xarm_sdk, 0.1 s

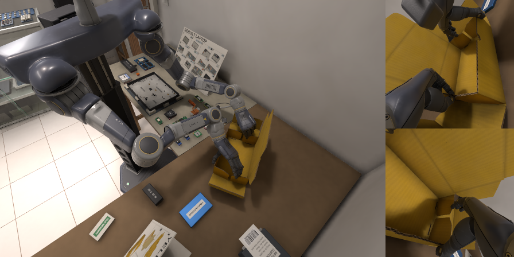R 576 -8 72, 6 -47 -88, 99 -7 10, 96, tips 14 -7 123, 19 104 123, 4 111 121, -12 111 119, -28 108 99. L 600 214 54, 38 4 -92, -61 76 -22, 0, tips 13 -42 123, 17 -53 125, 6 -45 63, -10 -43 56, -22 -42 51. Base. Camera 648 -390 805, -32 53 -78, 87 50 -2
right.set_servo_cartesian([575.8, -7.7, 72.2, 173.3, 27.2, 82.7])
right.set_gripper_position(850)
right.move_thumb(14.1, -7.1, 122.8)
right.move_index(18.6, 103.6, 122.6)
right.move_middle(4.0, 111.3, 120.9)
right.move_ring(-12.1, 111.2, 118.9)
right.move_little(-28.3, 108.3, 99.0)
left.set_servo_cartesian([600.0, 213.8, 54.3, -166.5, 18.2, -136.9])
left.set_gripper_position(0)
left.move_thumb(13.3, -41.9, 122.9)
left.move_index(16.8, -52.8, 124.7)
left.move_middle(6.4, -44.7, 62.8)
left.move_ring(-10.1, -42.8, 55.8)
left.move_little(-22.0, -42.0, 50.6)
base.move(0.0, 0.0, 0.0)

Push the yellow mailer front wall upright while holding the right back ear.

right.set_servo_cartesian([581.3, -10.7, 60.5, 175.0, 27.1, 82.7])
right.set_gripper_position(824)
right.move_thumb(15.2, -5.1, 123.8)
right.move_index(20.6, 102.6, 124.6)
right.move_middle(4.0, 106.3, 124.9)
right.move_ring(-12.1, 103.2, 121.9)
right.move_little(-28.3, 102.3, 104.0)
left.set_servo_cartesian([600.9, 214.7, 48.2, -167.1, 17.9, -137.0])
left.move_thumb(28.2, -68.8, 108.9)
left.move_index(22.1, -27.3, 110.7)
left.move_middle(6.4, -44.7, 62.7)
left.move_ring(-10.2, -43.1, 55.7)
left.move_little(-21.6, -42.1, 50.5)
base.move(0.1, 0.0, 0.0)
